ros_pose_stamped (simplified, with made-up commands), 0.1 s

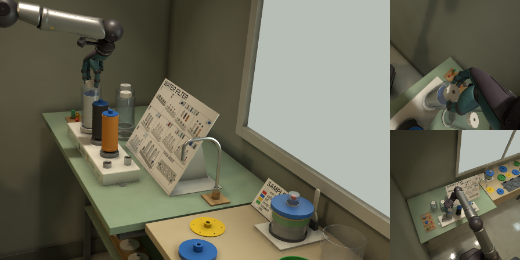R 596 122 241, 1 -1 -100, -21 98 -1, 44, tips 15 17 124, 24 76 126, 7 76 125, -10 41 65, -21 39 60. Base. Camera 90 -1597 744, 46 82 -35, 89 -46 8
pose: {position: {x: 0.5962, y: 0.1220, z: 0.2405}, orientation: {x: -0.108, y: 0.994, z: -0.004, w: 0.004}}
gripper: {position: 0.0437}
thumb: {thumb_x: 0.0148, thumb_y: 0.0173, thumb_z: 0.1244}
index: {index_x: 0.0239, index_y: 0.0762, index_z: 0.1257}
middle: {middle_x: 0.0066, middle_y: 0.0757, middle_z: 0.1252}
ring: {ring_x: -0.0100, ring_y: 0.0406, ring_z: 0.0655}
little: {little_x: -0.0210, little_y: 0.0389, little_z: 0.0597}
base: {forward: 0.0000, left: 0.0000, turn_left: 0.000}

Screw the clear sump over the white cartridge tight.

pose: {position: {x: 0.5952, y: 0.1205, z: 0.2406}, orientation: {x: -0.166, y: 0.986, z: 0.000, w: 0.000}}
gripper: {position: 0.0209}
thumb: {thumb_x: 0.0148, thumb_y: 0.0263, thumb_z: 0.1244}
index: {index_x: 0.0239, index_y: 0.0681, index_z: 0.1257}
middle: {middle_x: 0.0066, middle_y: 0.0683, middle_z: 0.1253}
ring: {ring_x: -0.0101, ring_y: 0.0406, ring_z: 0.0657}
little: {little_x: -0.0211, little_y: 0.0392, little_z: 0.0595}
